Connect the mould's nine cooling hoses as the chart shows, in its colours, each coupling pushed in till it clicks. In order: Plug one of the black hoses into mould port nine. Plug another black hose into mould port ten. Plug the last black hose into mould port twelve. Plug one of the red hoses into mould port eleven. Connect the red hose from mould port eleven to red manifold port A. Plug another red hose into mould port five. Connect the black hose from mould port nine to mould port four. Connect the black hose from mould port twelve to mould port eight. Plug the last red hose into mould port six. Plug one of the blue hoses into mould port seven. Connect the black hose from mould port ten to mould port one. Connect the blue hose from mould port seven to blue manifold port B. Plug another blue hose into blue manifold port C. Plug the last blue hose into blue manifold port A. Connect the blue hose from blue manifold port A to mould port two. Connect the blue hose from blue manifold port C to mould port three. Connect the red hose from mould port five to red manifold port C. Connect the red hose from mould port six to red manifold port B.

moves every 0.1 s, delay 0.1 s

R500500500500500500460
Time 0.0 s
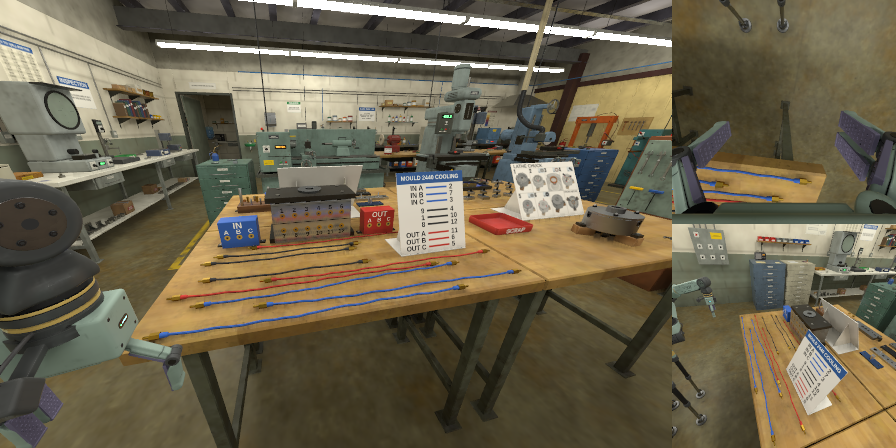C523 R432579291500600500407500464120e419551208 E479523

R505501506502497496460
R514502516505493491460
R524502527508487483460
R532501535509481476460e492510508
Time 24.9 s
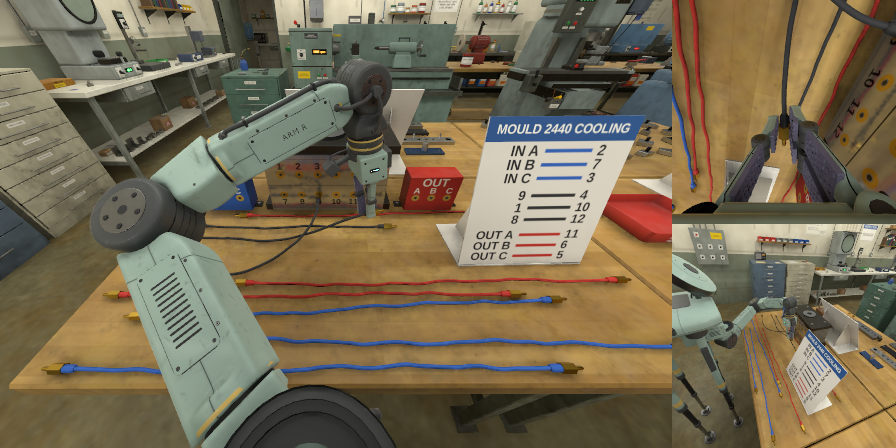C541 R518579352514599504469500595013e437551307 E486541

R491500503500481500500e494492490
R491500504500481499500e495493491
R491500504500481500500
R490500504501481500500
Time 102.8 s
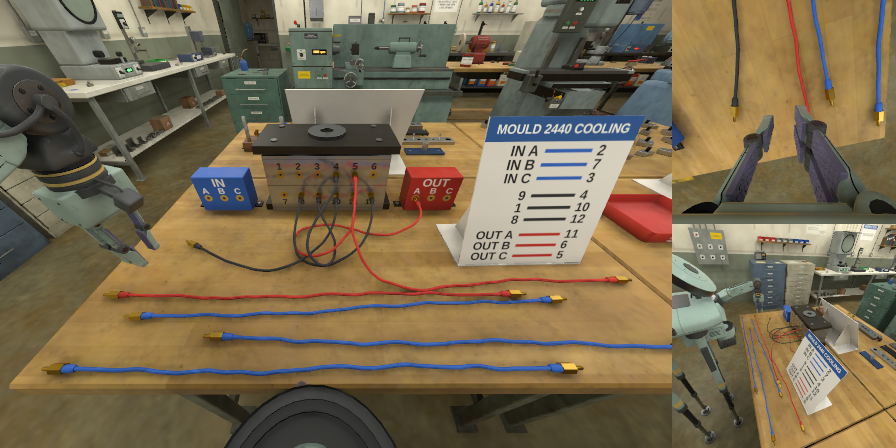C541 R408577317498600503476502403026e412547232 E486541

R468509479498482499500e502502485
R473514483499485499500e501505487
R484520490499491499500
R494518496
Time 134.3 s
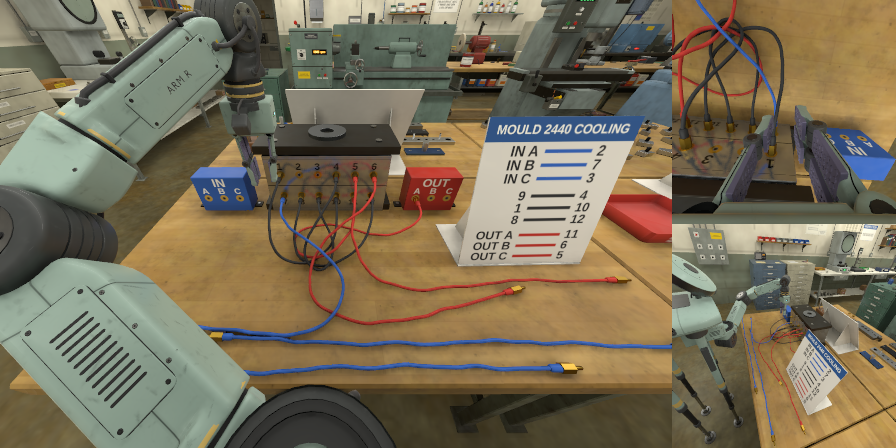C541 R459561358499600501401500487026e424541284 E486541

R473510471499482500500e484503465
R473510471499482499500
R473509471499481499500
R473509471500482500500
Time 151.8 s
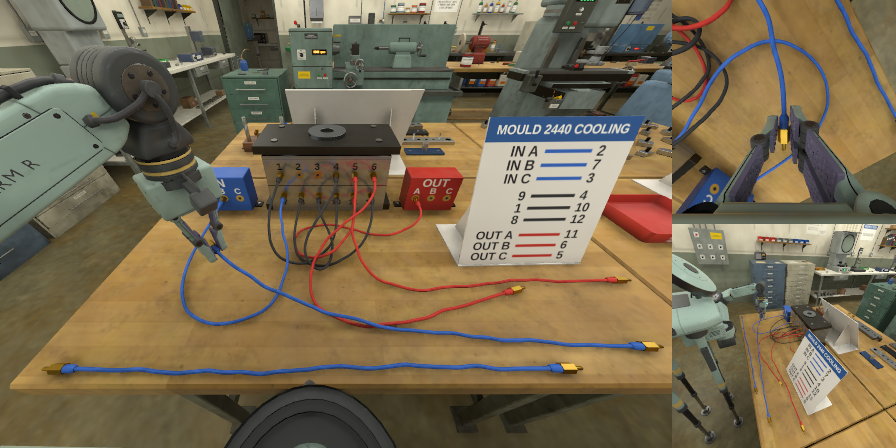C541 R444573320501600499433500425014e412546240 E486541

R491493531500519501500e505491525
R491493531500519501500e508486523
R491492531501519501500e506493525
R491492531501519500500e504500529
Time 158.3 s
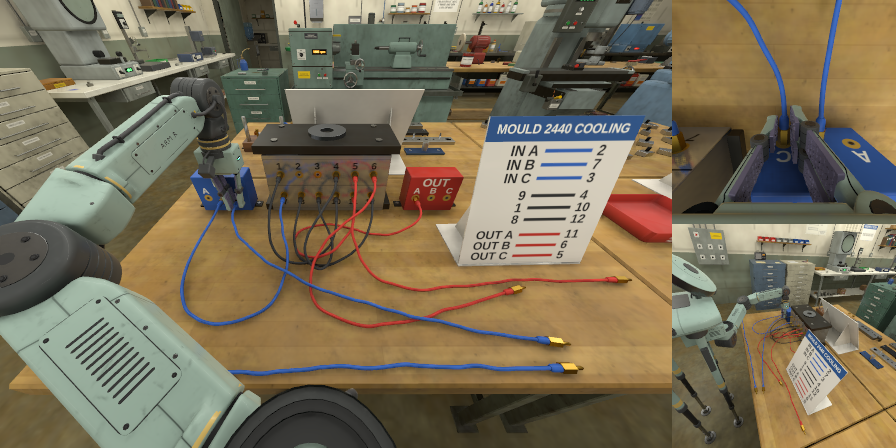C541 R432588372500600500400500499014e420552286 E486541

hold
R500500503
R500500507
R500500510
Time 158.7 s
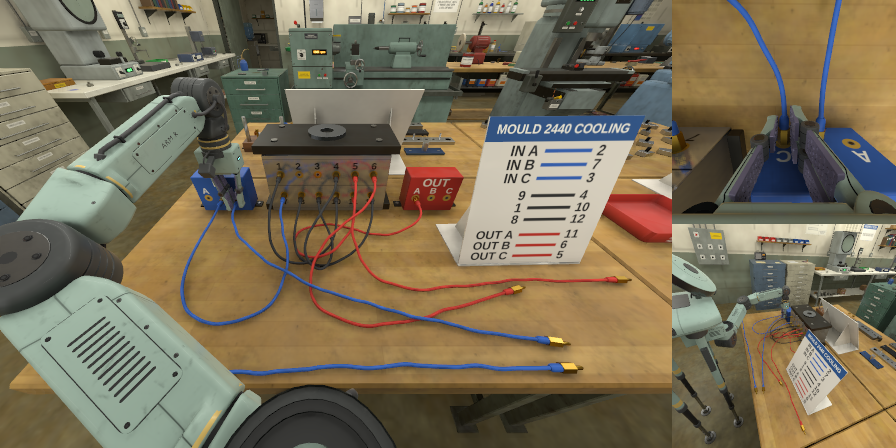C541 R432588372500600499400500499014e420552287 E486541

R499500510
R499500510
hold
hold
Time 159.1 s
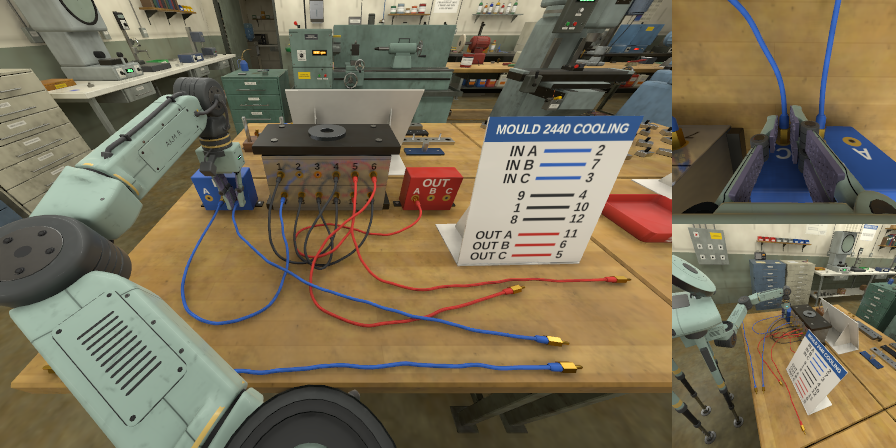C541 R432588373500600498400500499014e421552289 E486541

R499500505
R499500501
R500500499
R500500498
hold
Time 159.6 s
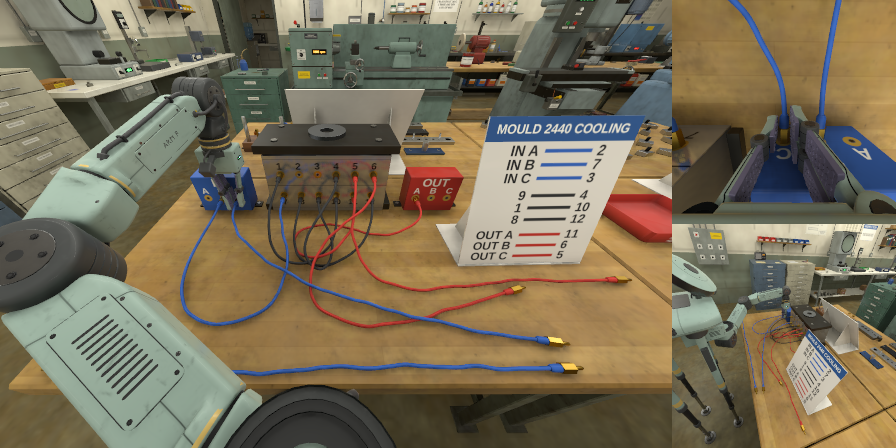C541 R432588373500600499400500499014e421552287 E486541

hold
R500500498500501500512
hold
hold
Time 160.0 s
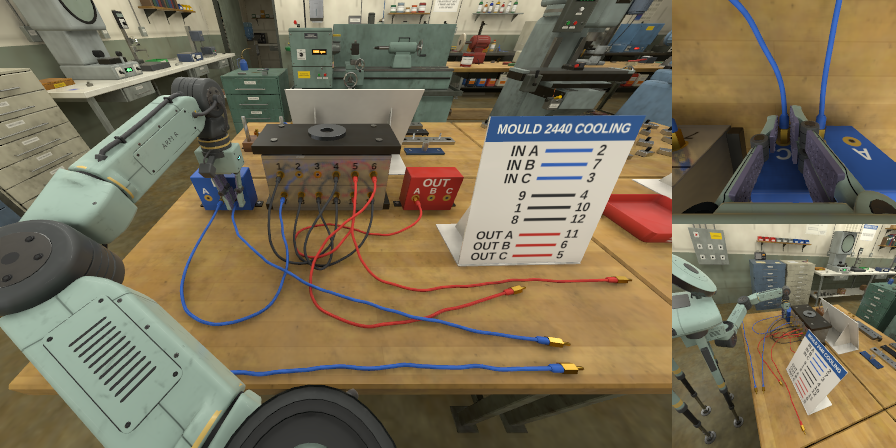C541 R432588373500600500400500499014e420552286 E486541

hold
R500498499
R500488495
R500476489e501486492
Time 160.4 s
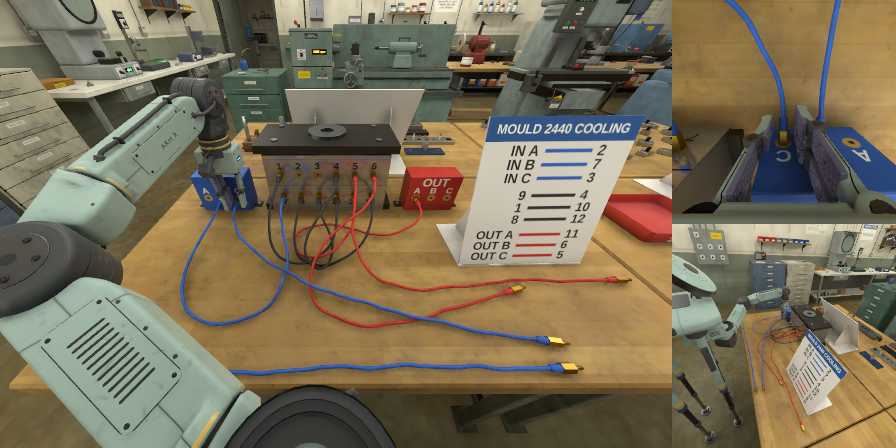C541 R432588372500600500400500500026e420552286 E486541

R499464482500499500500e501481487
R498459476500498500500e501479484
R494466469499493500500e498482477
R490477463499487500500e493487470
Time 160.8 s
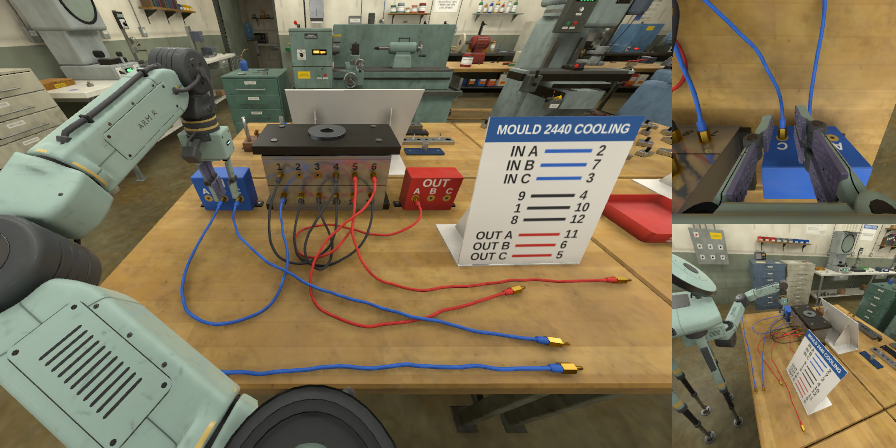C541 R432574365499600500400499498026e420545281 E486541

R487491463498483500500e491493467
R485501463498481501500e490496466
R485506465498481501500e491499466
R484506465498481501500e493499466
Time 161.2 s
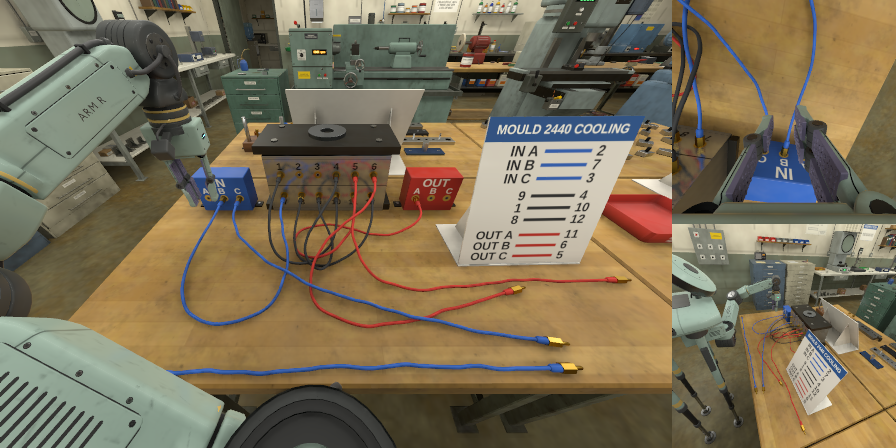C541 R427569349498600499403498476026e417541267 E486541

R484506466498481501500e495499467
R485506465498481501500e496499466
R486506466498481500500e497500467
R485506465499481500500e496506469
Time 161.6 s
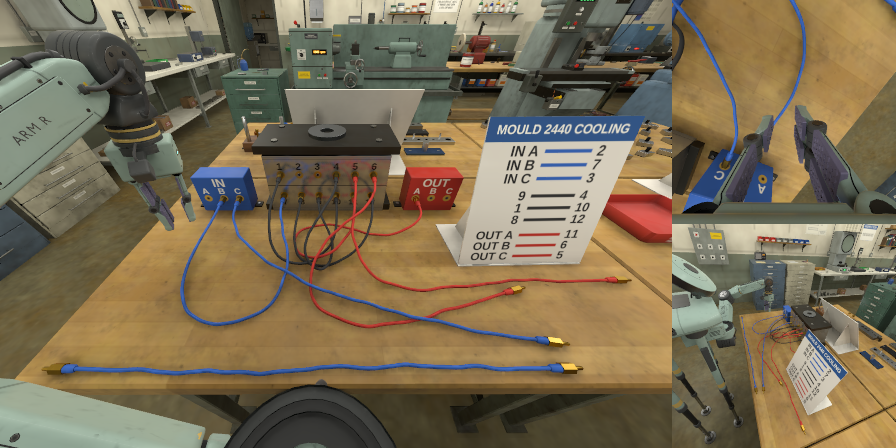C541 R420571334497600496414496449026e415541252 E486541

R484506465499481501500e497507469
R484506464498481501500
R485505465498481501500
R485506465498481501500
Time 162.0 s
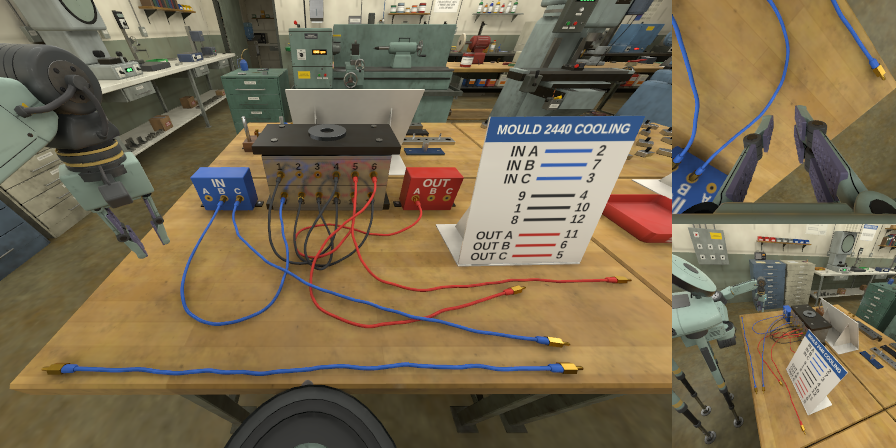C541 R414574319497600494432494427026e414543237 E486541

R485506465498481501500
R485505465498481501500e508498469
R485505465498481501500e509498469
R485505465498481501500
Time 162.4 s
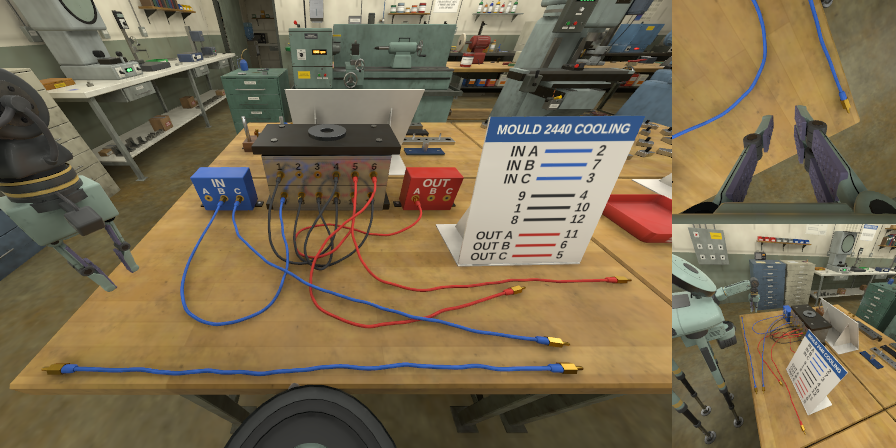C541 R407576304498600491455491411026e416543224 E486541

R485506466499481501500e506508473
R484506465499481501500
R485507466498482501500
R487510468498483501500
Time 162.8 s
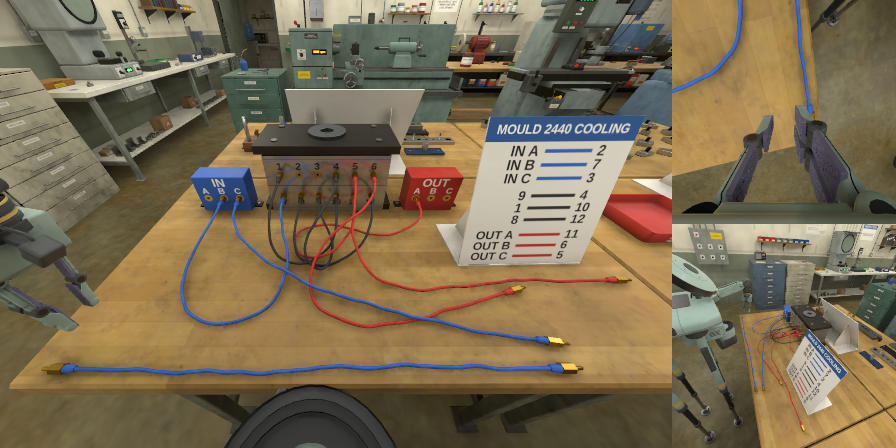C541 R401579289499599490482490402026e419546211 E486541

R491516477499489501500e510500480
R495521487500494500500e508500486
R499514495
hold
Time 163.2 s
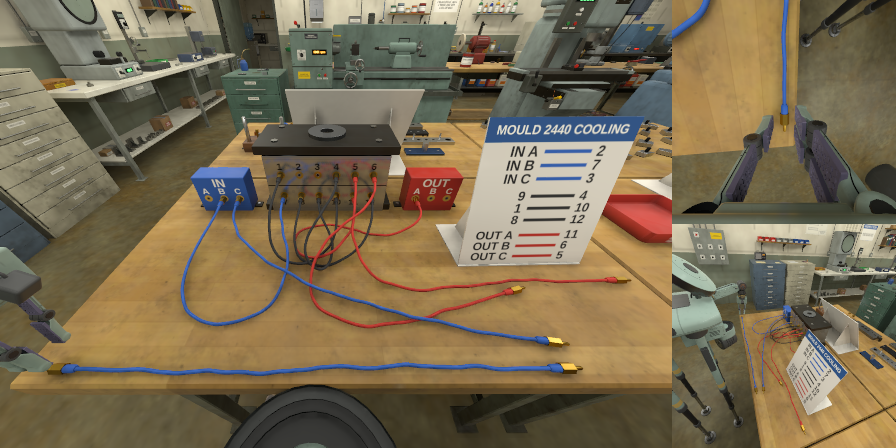C541 R397585279500599488500488401026e423547203 E486541

hold
R499508500
R499517499
R499521498
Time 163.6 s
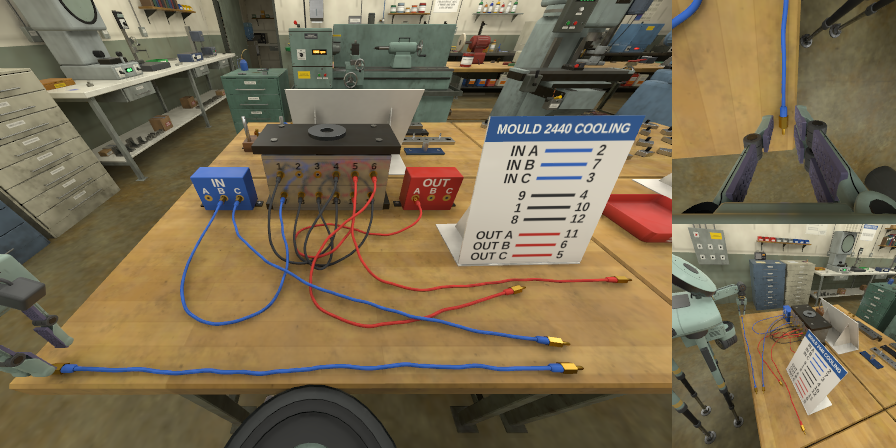C541 R396587278500599488500488401026e423548202 E486541

R499520498
R500517499
R500513499
R500506499
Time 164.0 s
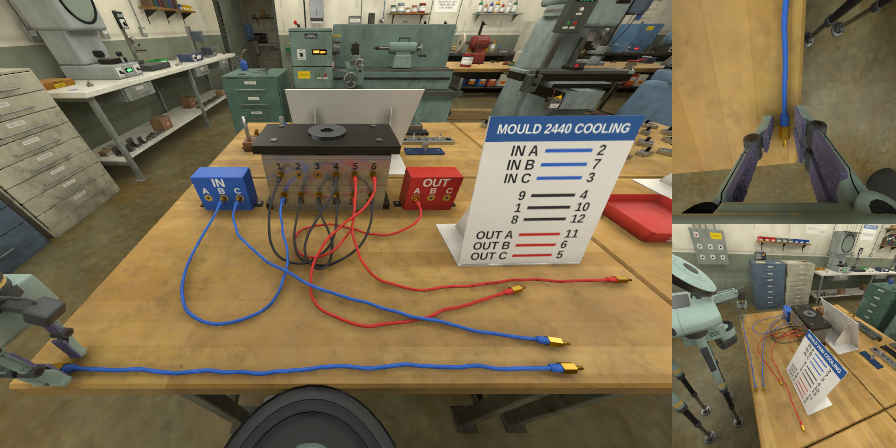C541 R396596278501599488500488401026e422552200 E486541

R500504499499500500474
hold
hold
hold
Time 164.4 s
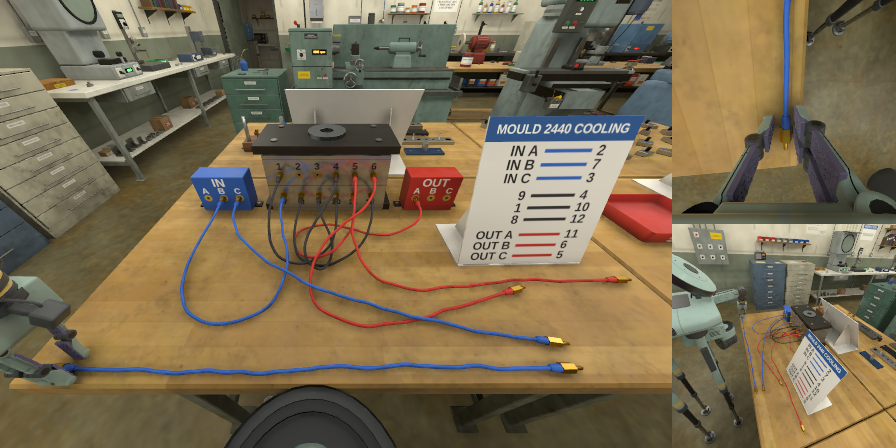C541 R396597278500599489500489401021e422553200 E486541

hold
hold
hold
hold
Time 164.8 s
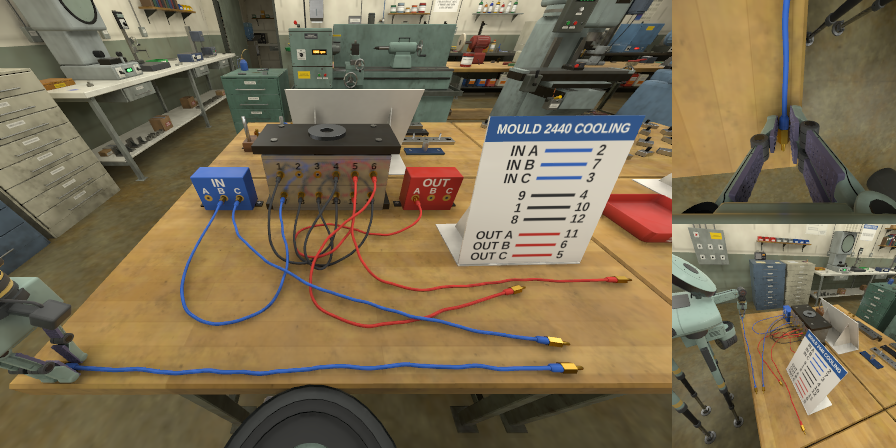C541 R396597278500599488500488401014e422553200 E486541

R500491499e502492501
R500478501500501500500e503486504
R501465508500505500500e500483511
R503464517500509499500e496484519
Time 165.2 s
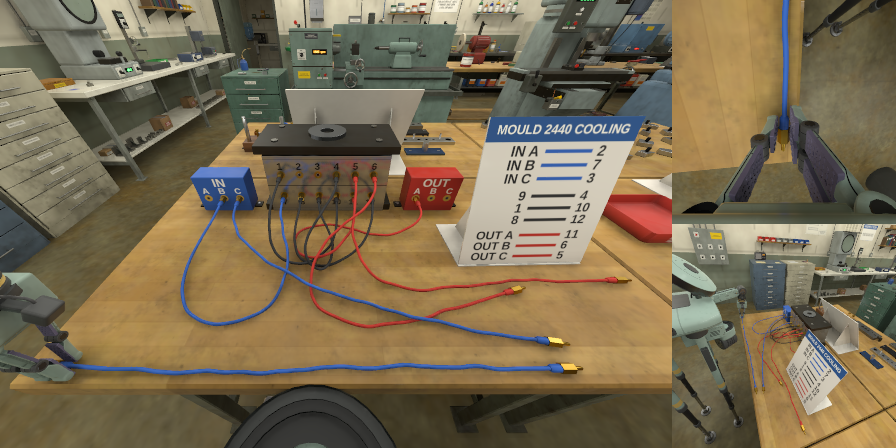C541 R396593278500599488500488401014e423550200 E486541

R505476526501514499500
R505489532501517499500
R506497533501518499500
R506500534501519499500
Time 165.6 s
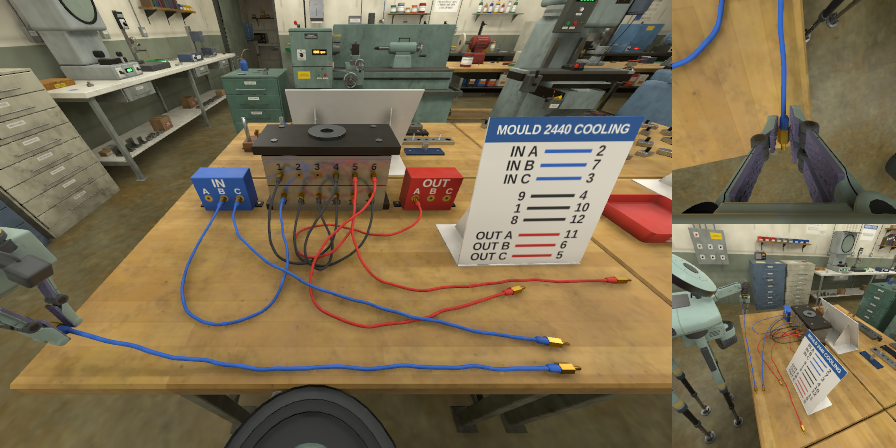C541 R398582287499599489481489402014e419546210 E486541

R506500534502519499500e490502526
R506500534502519499500e492501526
R506500534502519499500e492502527
R506500534502519499500
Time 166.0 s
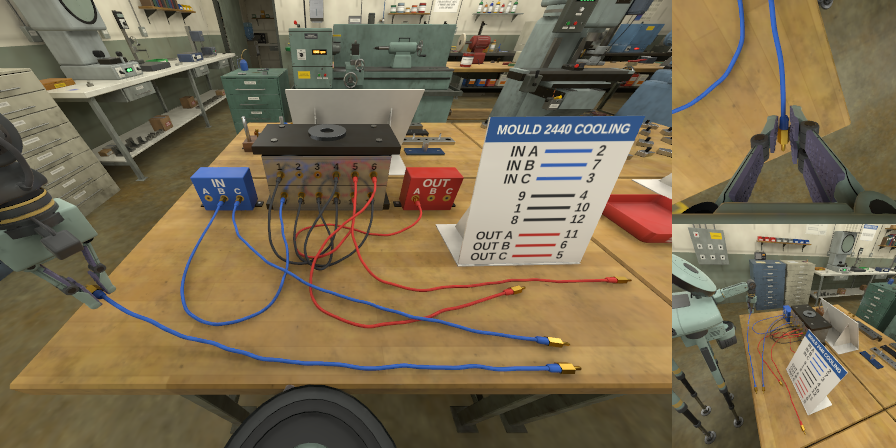C541 R400582302498600491454491411014e415547222 E486541

R506500533502518499500
R506500534501519499500
R506500533501518500500
R507500534502519500500e498500528
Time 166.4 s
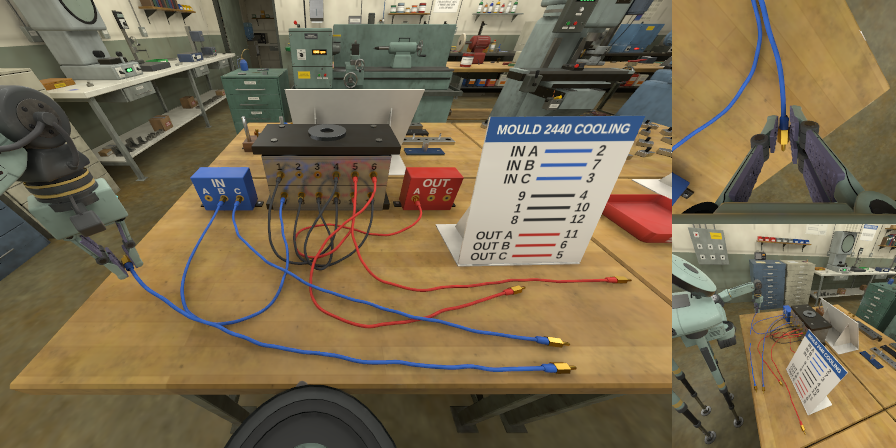C541 R403582316498600493432494427014e411549235 E486541

R506500533502518499500
R506499534502519499500
R506500534502519499500
R506500533502518499500
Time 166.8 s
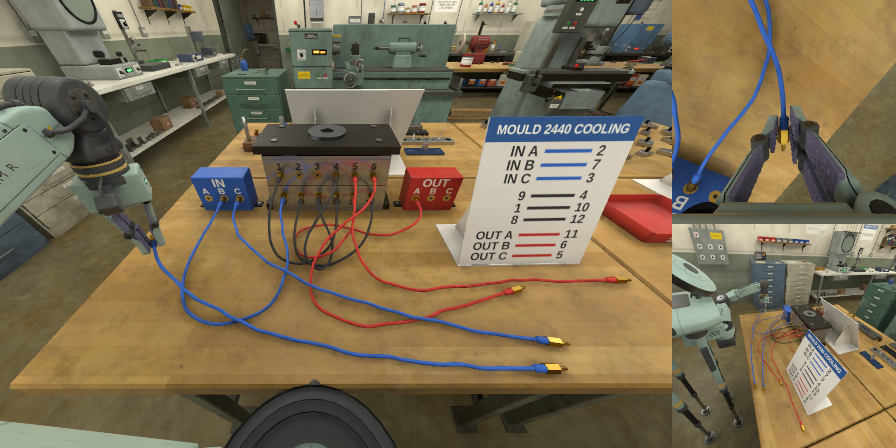C541 R406582331498600496414496449014e411550248 E486541

R506500533501518499500e503502530
R506500534501519500500e505500530
R506499535502519500500e506501531
R506500534502518499500e507502530
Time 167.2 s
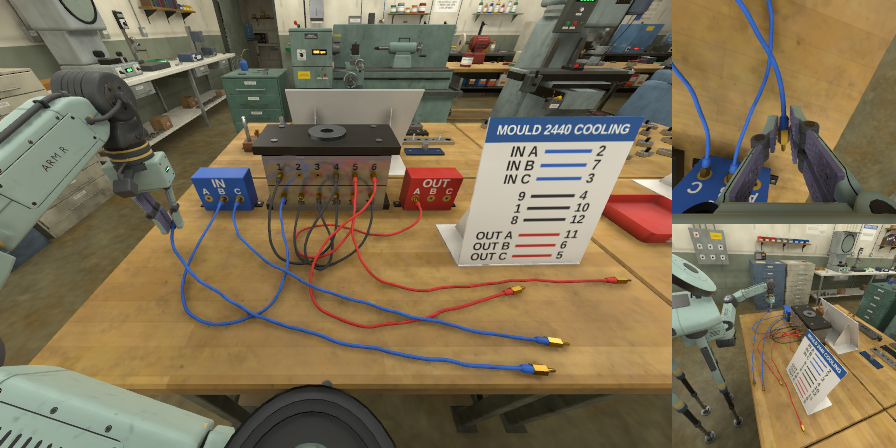C541 R408582345499600498403498474014e412551262 E486541

R505504533502515499500e508502529
R504508532501512500500
R503512528501508500500
R501513522
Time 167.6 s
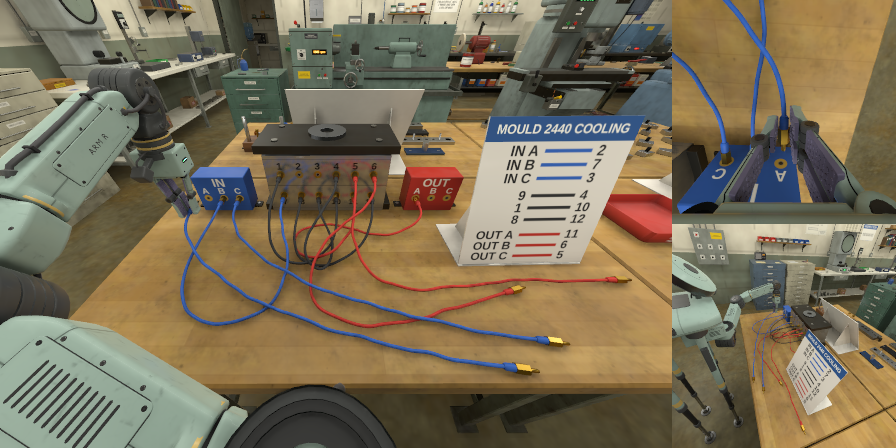C541 R410583360500600499400500497014e415552275 E486541

R500509512
hold
hold
hold
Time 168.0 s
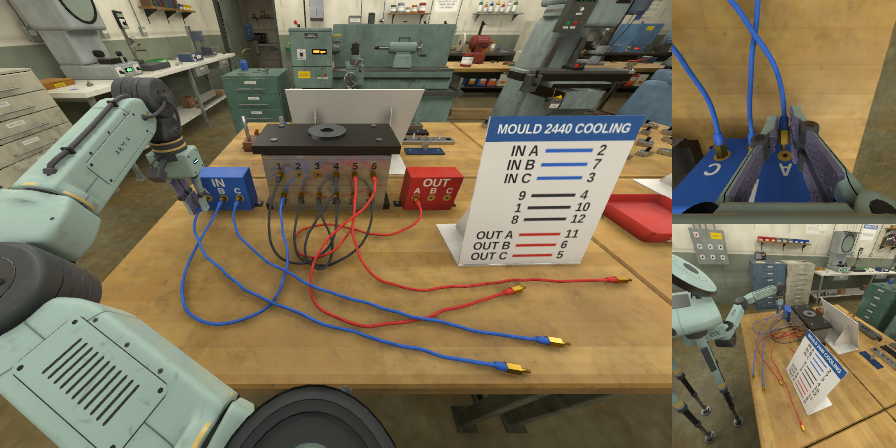C541 R411587366500600500400500500014e417554280 E486541

R498500503499499500500
R497501506499498501500
R499501508
R500500508
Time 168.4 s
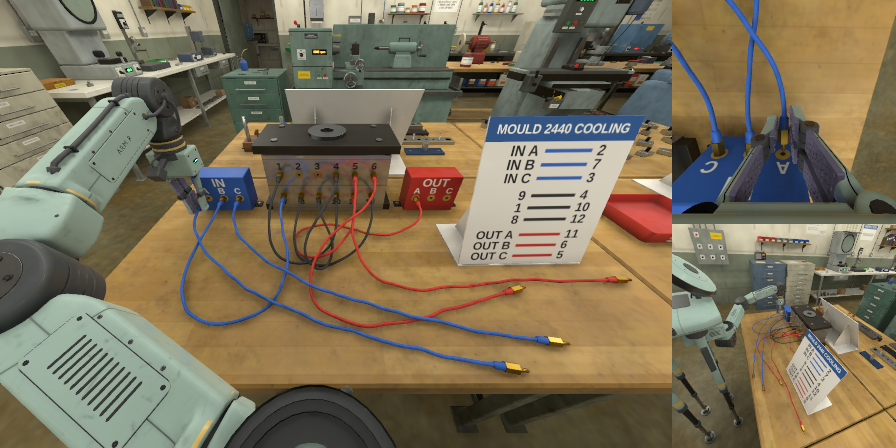C541 R410587367500600499400500498014e417554282 E486541

R500500509
R500500509
R499500510
R499500511
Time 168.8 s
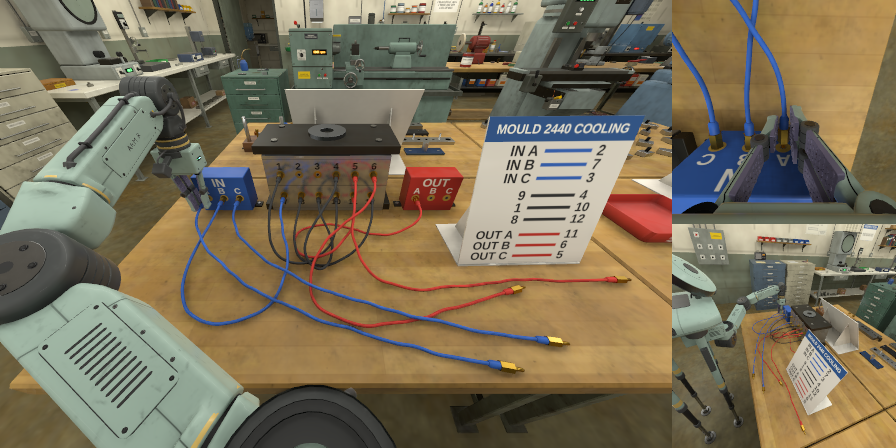C541 R410587370500600499400500498014e419554286 E486541

R499500511
R499500512
R499500512
R499500509
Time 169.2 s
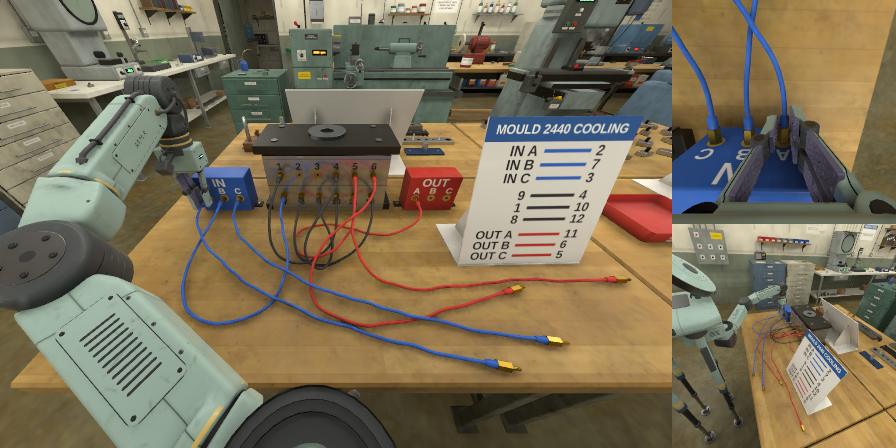C541 R410587372500600497400500498015e421554289 E486541

R499500503
R499500500
R499500498
R499500497
